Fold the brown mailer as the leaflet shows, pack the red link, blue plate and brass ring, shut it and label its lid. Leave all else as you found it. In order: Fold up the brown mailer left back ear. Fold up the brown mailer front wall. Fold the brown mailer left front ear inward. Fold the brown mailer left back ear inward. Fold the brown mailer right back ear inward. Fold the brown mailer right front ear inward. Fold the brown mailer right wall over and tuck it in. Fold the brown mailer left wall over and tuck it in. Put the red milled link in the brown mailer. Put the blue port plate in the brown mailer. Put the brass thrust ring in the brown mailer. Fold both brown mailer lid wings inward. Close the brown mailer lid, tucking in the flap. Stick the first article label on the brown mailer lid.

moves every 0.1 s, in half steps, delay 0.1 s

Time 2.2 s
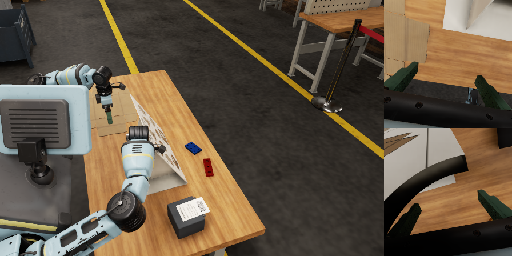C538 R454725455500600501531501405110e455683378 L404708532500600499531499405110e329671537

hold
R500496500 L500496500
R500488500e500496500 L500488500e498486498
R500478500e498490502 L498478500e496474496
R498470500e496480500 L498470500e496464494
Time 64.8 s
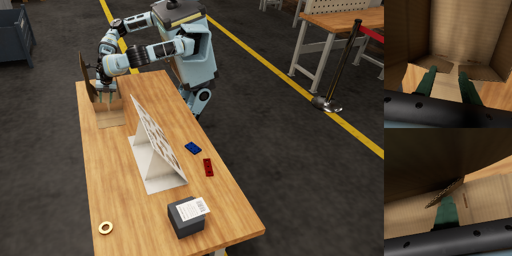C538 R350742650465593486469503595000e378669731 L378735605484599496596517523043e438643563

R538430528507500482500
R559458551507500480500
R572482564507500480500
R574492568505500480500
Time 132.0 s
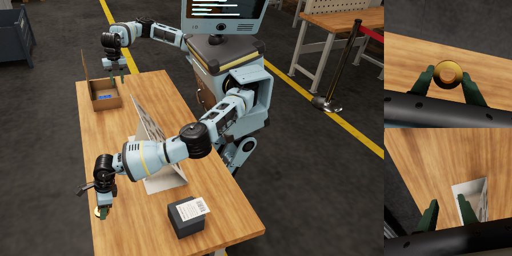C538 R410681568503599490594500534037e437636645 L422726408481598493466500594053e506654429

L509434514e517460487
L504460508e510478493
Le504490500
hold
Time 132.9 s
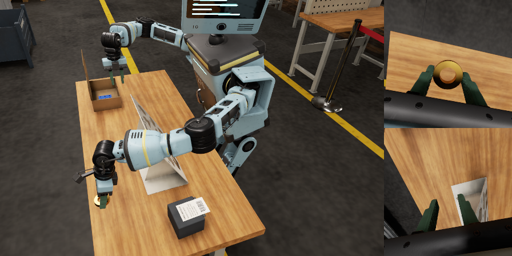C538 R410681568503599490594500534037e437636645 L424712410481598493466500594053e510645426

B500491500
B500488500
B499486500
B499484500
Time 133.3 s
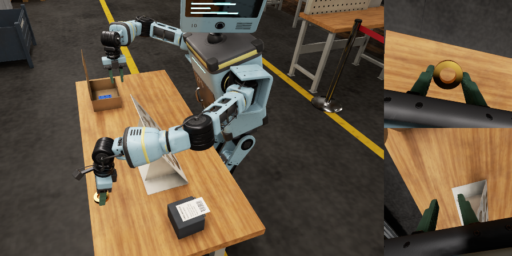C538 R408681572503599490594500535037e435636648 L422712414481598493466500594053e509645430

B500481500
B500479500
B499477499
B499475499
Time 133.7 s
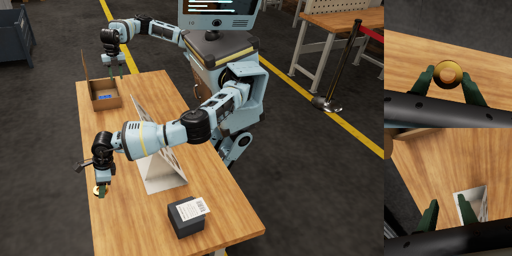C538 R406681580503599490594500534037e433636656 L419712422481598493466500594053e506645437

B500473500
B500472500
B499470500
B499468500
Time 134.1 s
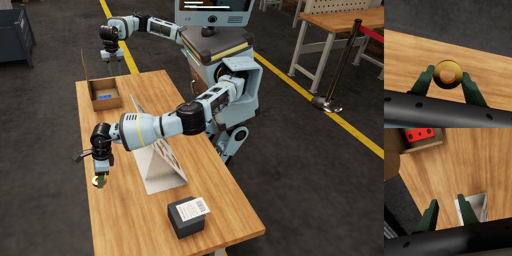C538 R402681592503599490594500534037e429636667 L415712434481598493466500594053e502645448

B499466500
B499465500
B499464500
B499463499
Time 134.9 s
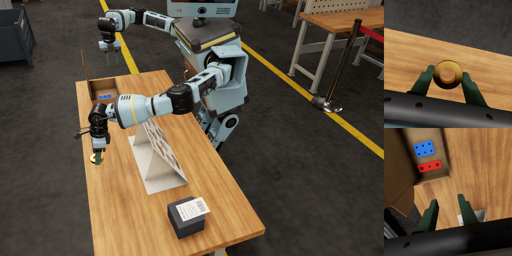C538 R392681622503599490594500534037e419636697 L405712464481598493466500594053e492645478

B499461500
B499461499
B499461499
B499461500
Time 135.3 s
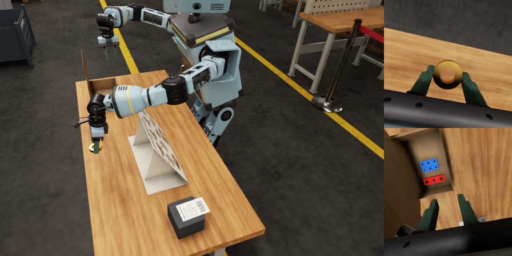C538 R386681639503599490594500534037e414636714 L399712481481598493466500594053e486645495

B499461500
B499462500
B499463500
B499464500
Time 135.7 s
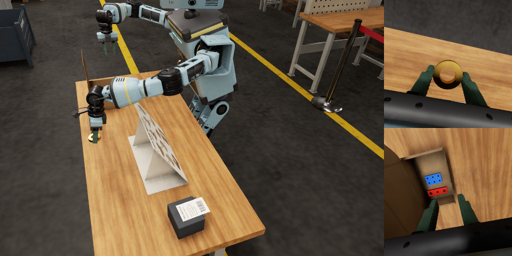C538 R381681655503599490594500534037e408636730 L394712497481598493466500594053e481645511

B499465499
B499466499
B499467500
B500469500
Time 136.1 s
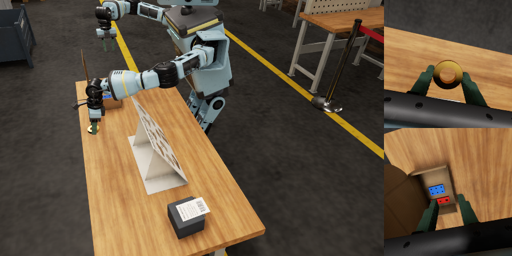C538 R376681670503599490594500534037e404636745 L389712512481598493467500594053e476645526

B500471500
B499473500
B499475500
B500477499
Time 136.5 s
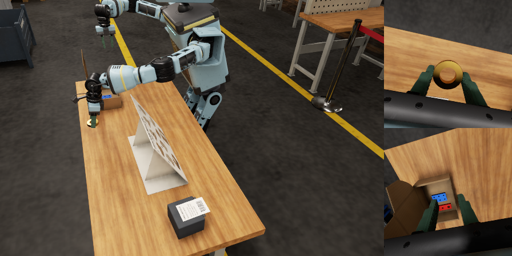C538 R372681682503599490594500534037e399636757 L385712524481598493467500594053e471645538

B500479499
B499481500
B499483500
B500486500
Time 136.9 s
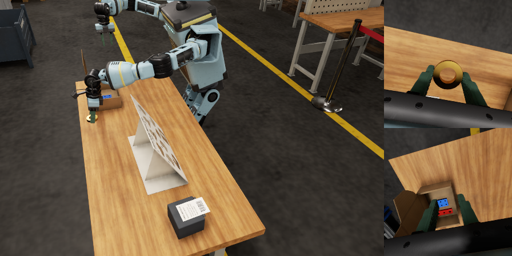C538 R369681691503599490594500534037e397636766 L382712533481598493467500594053e468645547

B500488500
B500491500
B500494500
B500496500
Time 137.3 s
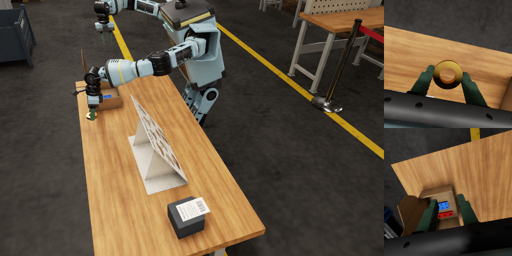C538 R367681695503599490594500534037e395636772 L380712537481598493467500594053e466645552

hold
hold
hold
L504512540500516500500
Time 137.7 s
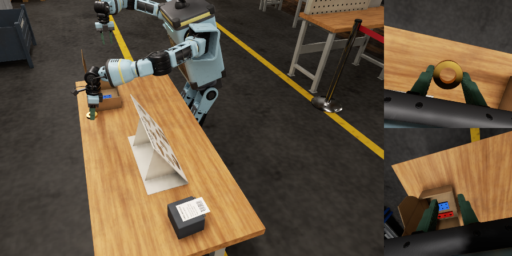C538 R367681696503599490594500534037e395636772 L380712538481598493467500594053e466645553

L507524582500532500500
L510528598500536500500
L510526598500536500500e504502498
L508528596500536500500e496502502
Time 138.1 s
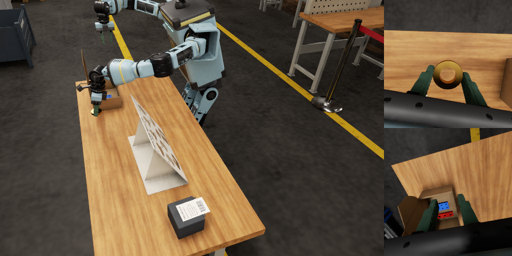C538 R367681696503599490594500534037e395636772 L381717555479598497488500599053e468647552

L508526596500536500500e490506507
L506524596500536498500e485510511
L498516594502536500500e475506517
L492514597502536500500
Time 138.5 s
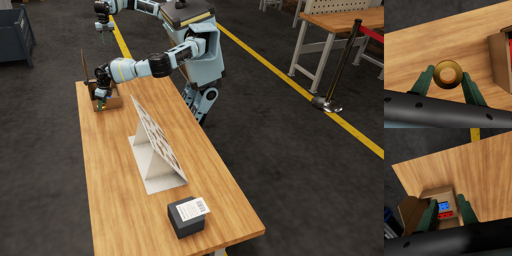C538 R367681696503599490594500534037e395636772 L382723576480598503516500599053e466648553

L486506597500536500500
L482504597500536500500
L480500599500538500500e454502541
L478498597500536500500e453500547
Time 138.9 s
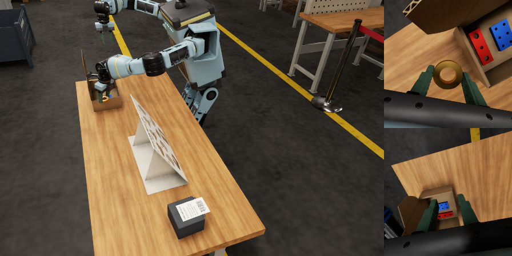C538 R367681696503599490594500534037e395636772 L380725595481598508539500592053e458650560

L478498597500536500500e455504551
L478498595500536500500e455506555
L480500595500536500500e455508559
L478500597500536500500e458510563
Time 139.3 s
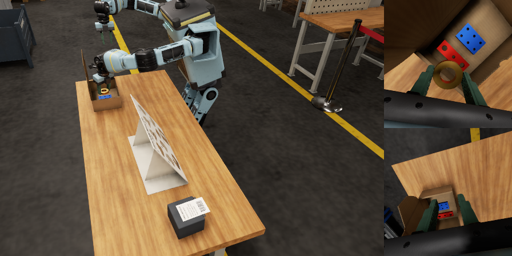C538 R367681696503599490594500534037e395636772 L375724616484598513563500577053e448650571

L478498597500536502500e460510566
L478500597500536502500e462510572
L478498595500536500500e465510578
L481506589500536500500e469516582
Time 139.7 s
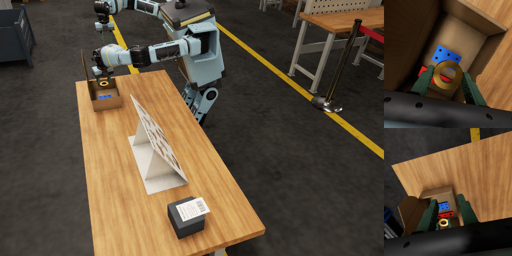C538 R367681696503599490594500534037e395636772 L369724640489598517584500554053e438653586

L483518581502534500500e477522580
L486542561500522502500
L492576541500512500500
L493592518
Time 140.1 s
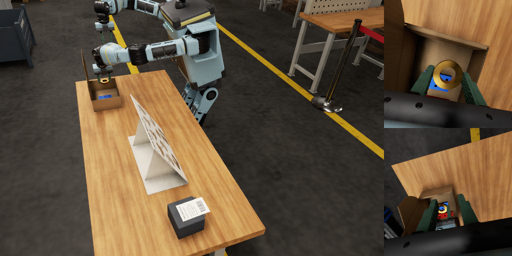C538 R367681696503599490594500534037e395636772 L366732656493598519594500535053e433658603

L496596504
L500576498
L500546498500500502512
L500520500
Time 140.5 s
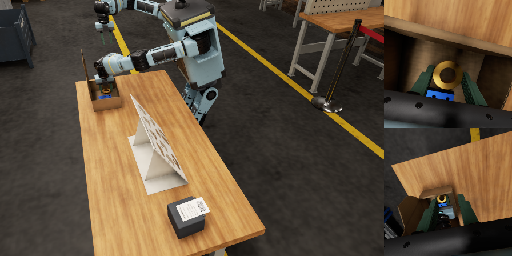C538 R367681696503599490594500534037e395636772 L365750658493598520594500534055e434670613

hold
hold
L500494498
L500464498e491472482
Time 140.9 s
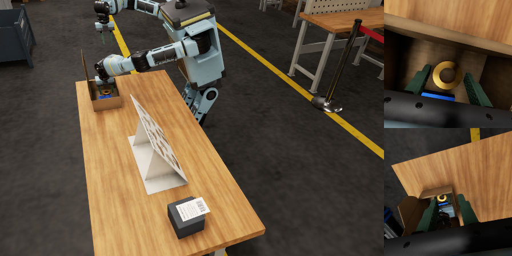C538 R367681696503599490594500534037e395636772 L365751658493598520594500534065e434672614

L500434500
L500420500
L502420500
L502418502
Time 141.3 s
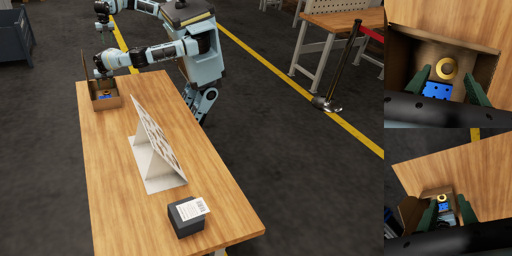C538 R367681696503599490594500534037e395636772 L365737658493598520594500534065e433664608

L500426500
L500454500
L500486500e498484500
Le498492504
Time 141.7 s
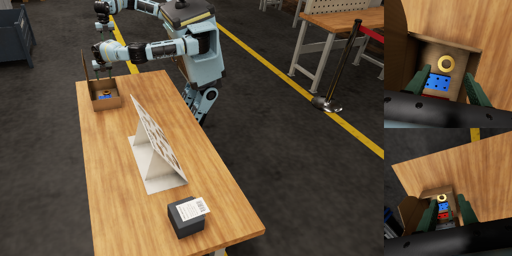C538 R367681696503599490594500534037e395636772 L365724658493598520594500534065e432656604

hold
hold
L500500500
R481506487 L507490480502500500497
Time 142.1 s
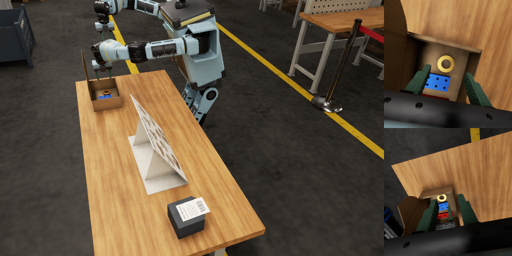C538 R367681696503599490594500534037e395636772 L365724658493598520594500534065e432655605

R448516467 L521476441508500502500
R425524450 L529466410512500503494
R419526445 L532464402514500505500e547484383
R419526447500500500500 L535462406514500505497e554484393
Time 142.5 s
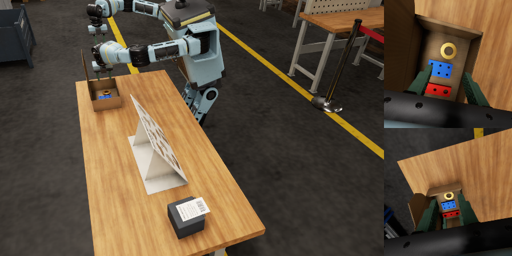C538 R355685688504599490594500534037e391637763 L370719644491596526594500534059e437654590

R419526451 L535462408514500503500e559490404
R425522454500500500500 L531466416512500503497e555494421
R435520458 L526472426510500503500e549496439
R444518463 L522476437510502501500e543498451
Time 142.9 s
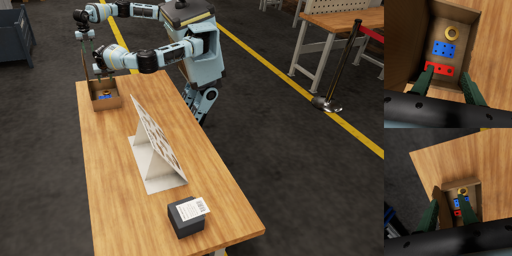C538 R339690677505599490594498534037e388640743 L377711625487593535594500534053e449651569

R456512475 L522474435510502501496
R477508487 L527470422510500503500
R494500496 L527464410512500505497
L522464405514500503500
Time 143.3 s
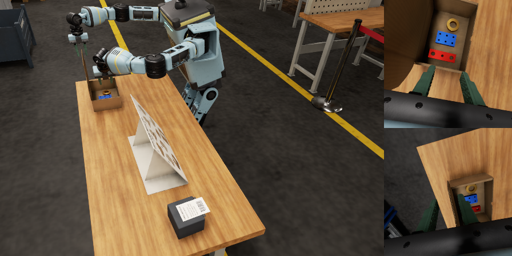C538 R332692673505599490594499534037e389642727 L382705608485589542594500534045e460651558

L497470412516500503496e531500478
L456480426516500505500e486502509
L429490446514500505496
L428496466512500503500
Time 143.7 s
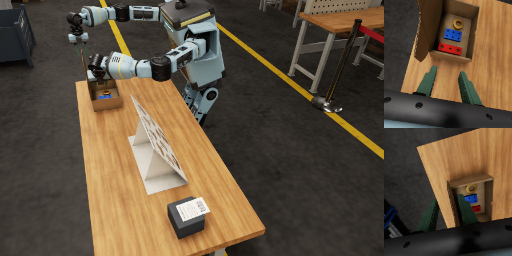C538 R332692672504599490594499534037e389642727 L378699590482583553594499534037e466651553

L437500478508500502500
L443500481506500504500
L463500490
hold
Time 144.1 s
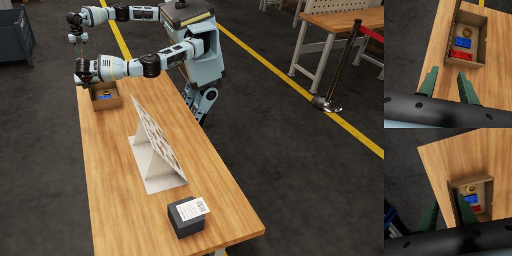C538 R332692673504599490594499534037e389642727 L365699585480579559594499533038e453653565

hold
hold
R502522498500500498493 L495522514500500500492
R504542498502500498484 L488542529500500498484
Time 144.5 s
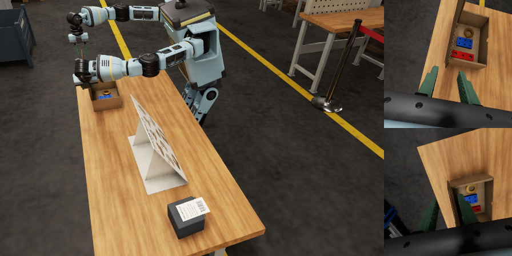C538 R332692672504599490594499534037e389642727 L364699585480579558594499533038e452653566

R504552498 L486552537500502498500
R502542498 L488542533
R502526498 L493526518
hold
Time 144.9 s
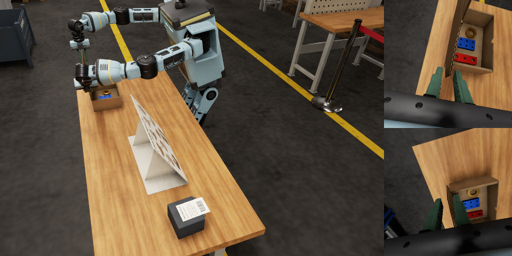C538 R332703672505599491594498534021e389647727 L362709592481579559595498532022e449658571

L500500500
R500502500500500500478 L500500500500500500478
hold
L500500500
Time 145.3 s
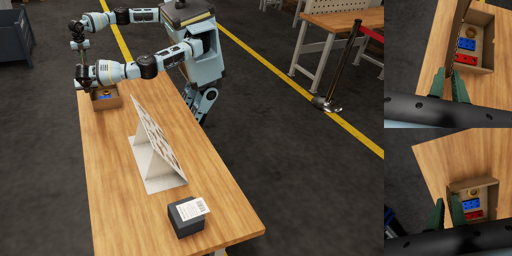C538 R333703672505599491594498534015e389647727 L362710592481579558595499532015e448659571

hold
R500498500500502500500 L502500500500498500500
R508498504498514502500 L506500504500486502500e530494462
R514500505498528502500 L514500505498472504500
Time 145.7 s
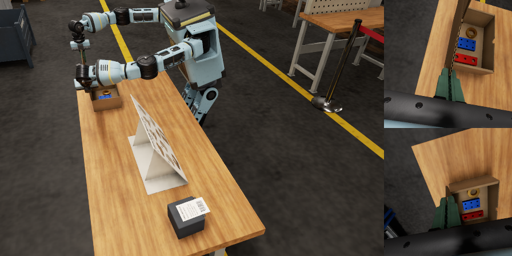C538 R333703672505599491594498533002e389647727 L362710592481579558594498533002e448659571

R520500505498534502500 L521500509498466504500
R522500503498536502500 L521502509500466502500
R520500503498536502500 L519502511500464502500
R520500501498536502500 L519502513500464504500
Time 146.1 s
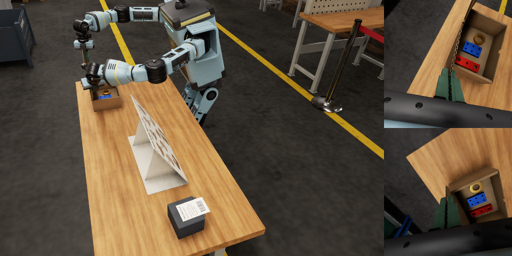C538 R337703673499599489600502507002e388646737 L366709594464579550582501557002e460658558

R520500501498536502500 L519502513500464504500
R520500499498536500500 L515504513500464502500
R520500497498538500500 L513504515500464502500e519474485
R520500497498538502500e501488516 L513504515500464502500e513474489
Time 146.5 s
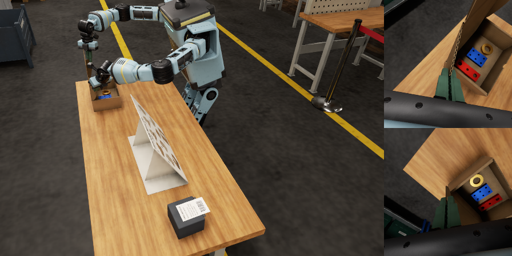C538 R341703673494599489598503480002e388646743 L369710597450578538563503577002e469655552

R520502495498536502500 L513504515500466504500e508480494
R520502495498536502500 L513506517500466504500
R520502495496536502500 L511506517500464504500
R518502493496536502500 L509506519502464504500
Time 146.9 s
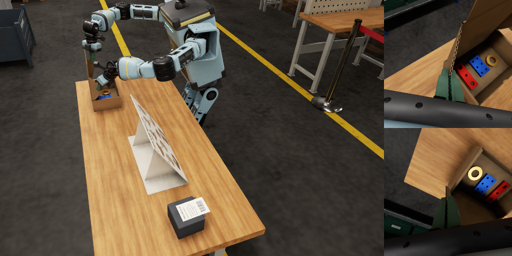C538 R346704672488599488589505454002e388644747 L372710601438575523540505591002e471650550

R518502491496536502500 L507506518502466504500
R516502491496536502500 L505506518502466504500
R518502491496534502500 L505506520502464504500
R518502491494534504500 L505508520502464506500
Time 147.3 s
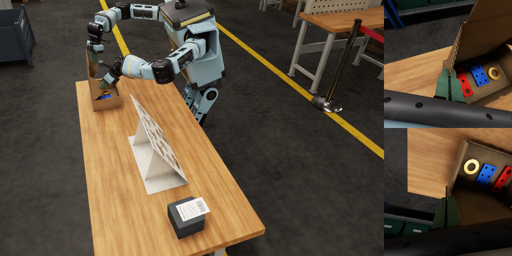C538 R350704670483598489573505432002e388644748 L374711605432573507515505599002e470654551

R518504491494536506500 L505510520500466508500e473524524
R517504489492534506500 L503510518500466508500
R517506489492534506500 L503510518503466510500
R517508489490534509500 L505512518503466512500
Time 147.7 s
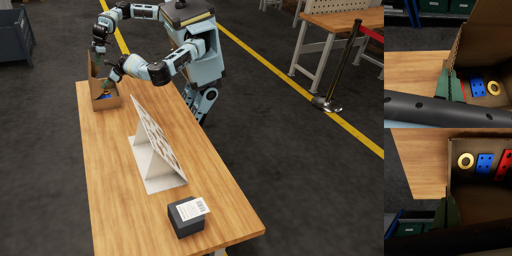C538 R353706668476596489553504415002e388643748 L375712610427568489488503599002e464660556

R519510491489530513500 L507514518501470516500
R522516495487526519500 L509520516499474520500
R524520499487518523500 L513524513496480526500e488542527
R526524502488512527500 L517528511494486528500
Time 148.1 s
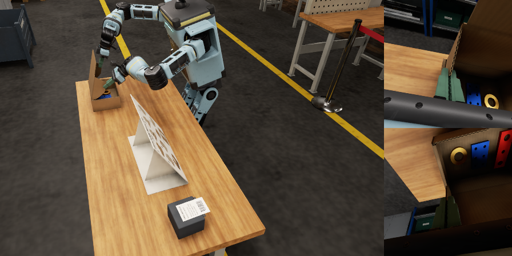C538 R357708666464592487535500406002e388645749 L377714613423558475469500595002e459669562

R524528505488508529500e501516514 L516530507492492531500
R522530507488504531500 L516532505490496531500
R520532507490502531500 L514534503490496531500
R518532505490500531511 L512534501490498531500e507540522
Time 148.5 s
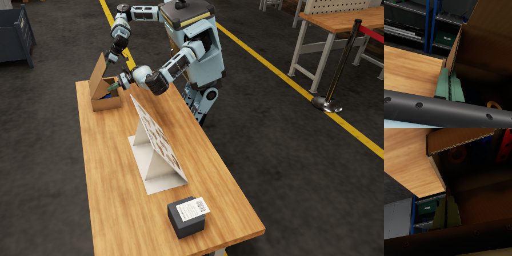C538 R363715668441578480530497405002e388650753 L380721616412533466463497593002e460679566

R512520503493500518500 L508524502491498521500
hold
R500502500500500500500
L502504498500500498500
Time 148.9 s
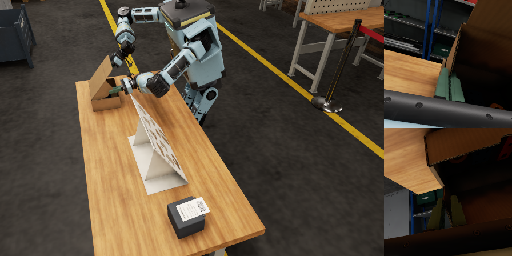C538 R365718668432569476530497405013e389655753 L382724616409520465463496593002e461684570

hold
R502496500
R515478511502498496500
R530458526505496490500
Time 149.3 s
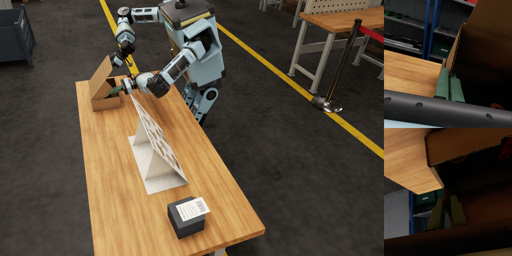C538 R366718669433570476530497405013e389655753 L382724616408520465464497593002e461684569

R516460539511492481500
R497472544514488473500e511450551
R486478541514486471500e513452547
R486474535514484473500
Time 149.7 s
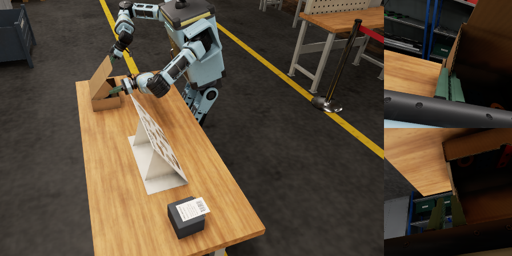C538 R368711676443579478536499407013e390647762 L382724616408520465464497593002e461684569

R489472521513476479500
R490472509511470489500
R492472502514466495500
R494470498514466495500
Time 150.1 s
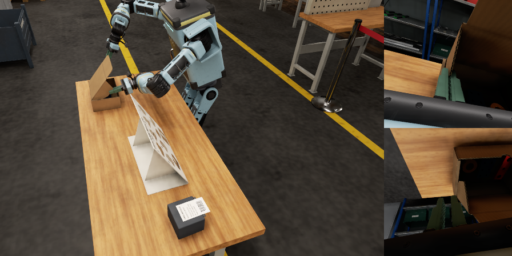C538 R366704681460589478554503416013e393640769 L382724616408520465464497593002e461684569

R494468494512466495500
R496470494512466495500
R496468494512466495500e499476488
R496468492514466495500e499474486
